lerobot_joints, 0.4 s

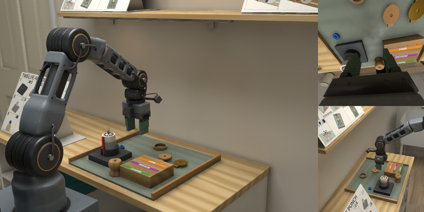R joints -4 25 100 0 56 9, 521 29 986, 0 0 -100, -9 -100 0, 58. Torso joints 499. Camera -500 -845 1464, 77 58 -28, 59 -80 -3
{"j1.pos": -3.6, "j2.pos": 24.7, "j3.pos": 99.5, "j4.pos": -0.1, "j5.pos": 55.7, "j6.pos": 9.0, "grip.pos": 62, "t1.pos": 499.4}

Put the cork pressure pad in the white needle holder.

{"j1.pos": 3.9, "j2.pos": 36.8, "j3.pos": 90.3, "j4.pos": -0.3, "j5.pos": 52.4, "j6.pos": 1.6, "grip.pos": 62, "t1.pos": 499.4}
